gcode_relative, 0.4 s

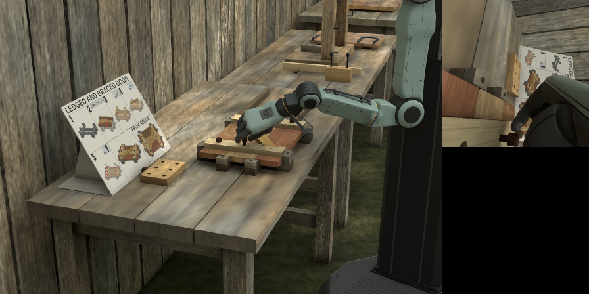R 418 -386 89, -19 -70 -69, 94 -33 7, 15, tips 19 32 149, 21 80 150, 8 53 82, -13 51 73. Base. Camera 2073 911 870, -71 -60 -36, -64 77 -1

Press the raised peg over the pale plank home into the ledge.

G91 G1 X-0.1 Y0.0 Z2.0 A0.0 B0.0 C0.0 S14.4
M100 (index) -0.2 -1.2 1.1
M100 (middle) 0.1 0.5 3.0
M100 (ring) 0.0 -2.7 5.0
